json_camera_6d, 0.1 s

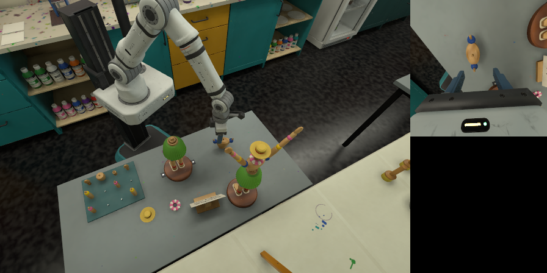R 64 -9 991, -2 57 82, 8 82 -57, 67. Base. Camera 1662, 1 -57 -82
{"arm": {"position": [0.064, -0.009, 0.991], "rotation": [0.997, -0.051, 0.060, 0.076, 0.818, -0.571], "gripper": 0.067}, "base": [0.000, 0.000, 0.000]}

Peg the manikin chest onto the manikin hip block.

{"arm": {"position": [0.087, -0.010, 1.016], "rotation": [0.997, -0.053, 0.052, 0.073, 0.819, -0.568], "gripper": 0.067}, "base": [0.000, 0.000, 0.000]}
